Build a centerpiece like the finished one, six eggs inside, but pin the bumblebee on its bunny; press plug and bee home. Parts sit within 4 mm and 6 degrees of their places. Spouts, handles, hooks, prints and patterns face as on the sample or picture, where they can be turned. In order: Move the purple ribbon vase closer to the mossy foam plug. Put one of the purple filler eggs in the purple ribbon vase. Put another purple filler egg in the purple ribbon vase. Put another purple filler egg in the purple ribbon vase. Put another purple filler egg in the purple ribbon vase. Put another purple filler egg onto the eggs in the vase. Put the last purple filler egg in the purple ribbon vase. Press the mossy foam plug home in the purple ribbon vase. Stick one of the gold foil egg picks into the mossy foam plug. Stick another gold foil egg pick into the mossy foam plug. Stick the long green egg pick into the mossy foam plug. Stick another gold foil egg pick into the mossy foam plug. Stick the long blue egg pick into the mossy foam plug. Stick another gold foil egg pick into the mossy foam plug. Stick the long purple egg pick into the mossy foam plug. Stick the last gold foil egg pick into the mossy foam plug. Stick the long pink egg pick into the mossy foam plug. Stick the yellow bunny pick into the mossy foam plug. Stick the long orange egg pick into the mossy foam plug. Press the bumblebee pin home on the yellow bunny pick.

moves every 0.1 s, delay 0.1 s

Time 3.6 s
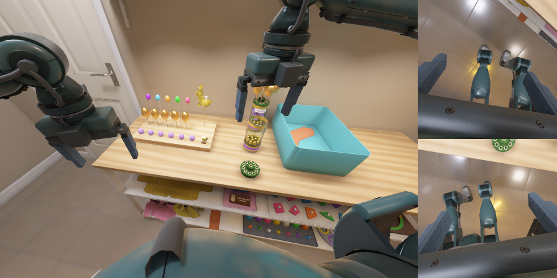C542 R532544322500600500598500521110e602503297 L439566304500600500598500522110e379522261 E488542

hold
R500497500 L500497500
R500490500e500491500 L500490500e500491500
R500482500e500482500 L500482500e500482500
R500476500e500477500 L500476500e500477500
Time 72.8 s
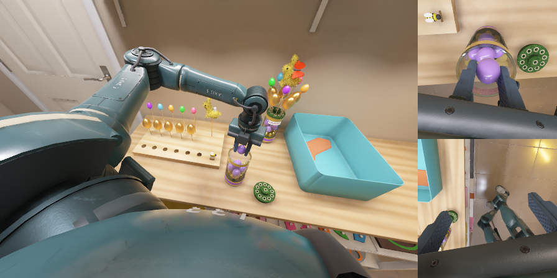C546 R634530249500600500515500401110e614497180 L530604332499600500589501454030e459534346 E537546

L500526500500500500506
L500516500
L500507500
L500502500
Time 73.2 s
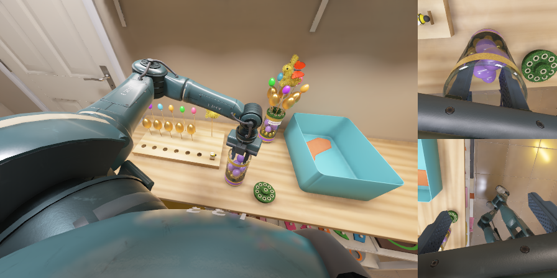C546 R634530249500600500515500401110e614497180 L530615332499600500589500454036e460539346 E537546

hold
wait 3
L500494500
L500486500
L500474500
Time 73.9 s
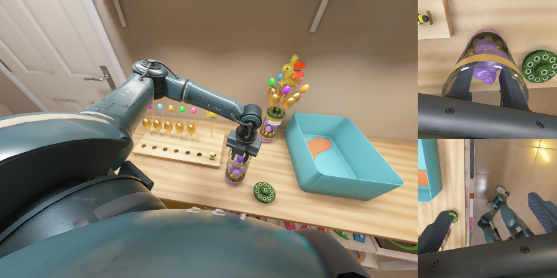C546 R634530249500600500515500401110e614497180 L530615332500600500589500454036e460539346 E537546

L500465500500500500516
L501466499500498499500e498480499
L504473497500495500500e502483499
L511477491500490500500e510488499
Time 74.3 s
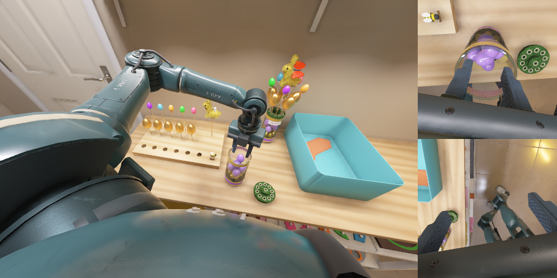C546 R634529249500600500515500401110e614497181 L530602332500600500590500456046e458532346 E537546

L518481484500485500500
L522488480500482500500
L524495479500481500500
L524503481500481500500
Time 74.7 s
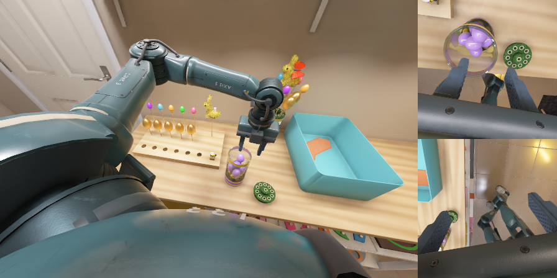C546 R634530249500600500515500401110e614497180 L537594326500600500597500474052e466528345 E537546

L522511482500481500500
L519518484500480499500
L517522486500480499500
L515527490500481500500
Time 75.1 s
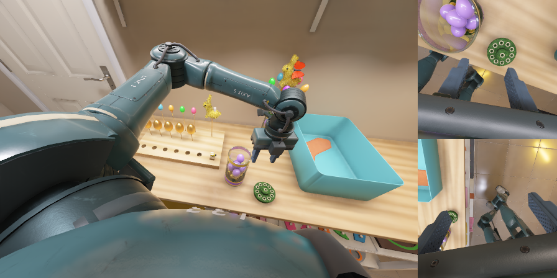C546 R634530249500600500515500401110e614497180 L546598318500600500600500503052e477530343 E537546

L514531491500481500500
L512535493500481499500
L511538494500481499500
L511539495500482499500
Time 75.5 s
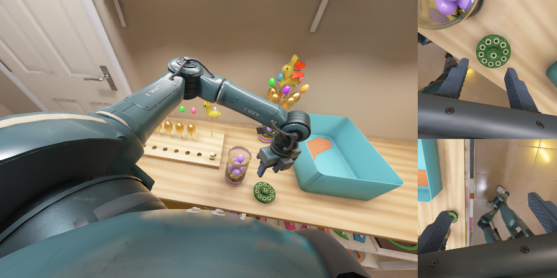C546 R634530249500600500515500401110e614497180 L553611314500600500595500532052e485538341 E537546

L511536494501485500500
L509526494501490500500
L507516495500494499500
L504507498
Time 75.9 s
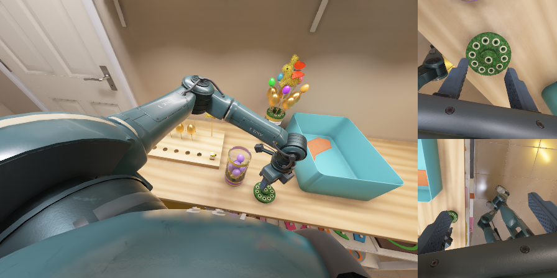C546 R634530249500600500515500401110e614497180 L557626311499600500585500552052e492546337 E537546

hold
hold
hold
L500503500e503498499
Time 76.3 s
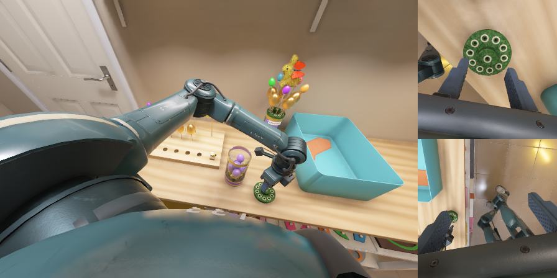C546 R634530249500600500515500401110e614497180 L558628311500600500584500554052e492548337 E537546

L500508500
L500514501
L500519500
L500521500
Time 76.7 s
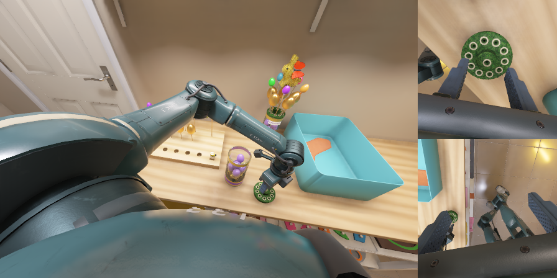C546 R634530249500600500515500401110e614497180 L558632311500600500584500554052e493549336 E537546

L500521500
L500516500
L500510500
L500505500
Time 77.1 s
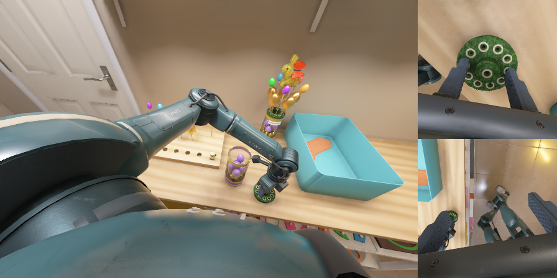C546 R634530249500600500515500401110e614497180 L558640311500600500584500554052e494554335 E537546

hold
L500501500500500500497
hold
hold
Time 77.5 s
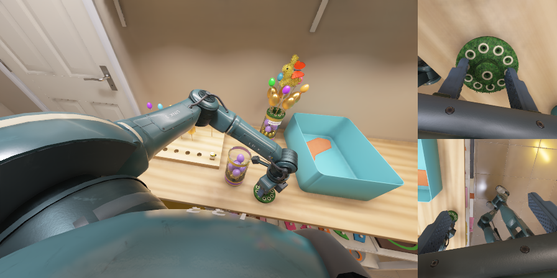C546 R634530249500600500515500401110e614497180 L558641311500600500584500554050e494554334 E537546

L500500500500500500497
hold
L500500500500500500497
hold
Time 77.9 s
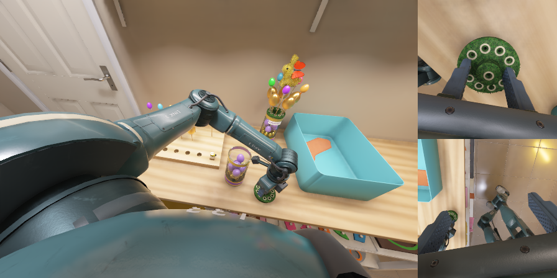C546 R634530249500600500515500401110e614497180 L558641311500600500584500554044e494554334 E537546

L500500500500500500497
hold
L500500500500500500497
hold
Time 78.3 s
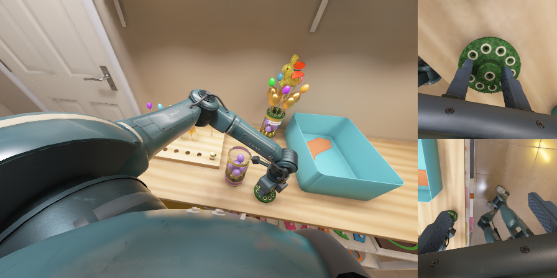C546 R634530249500600500515500401110e614497180 L558640311500600500584500554038e494554334 E537546

L500501501500500500497
hold
L500501500500500500497
hold
hold
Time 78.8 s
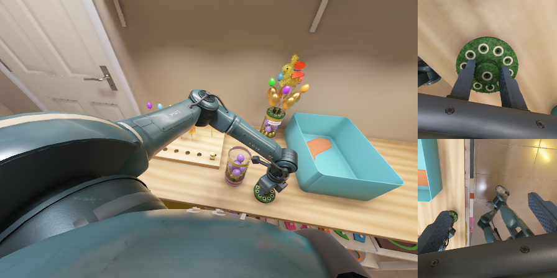C546 R634529249500600500515500401110e614497181 L558641311500600500584500554033e494554334 E537546

hold
L500500500501500500497
hold
L500501500500500500500
hold
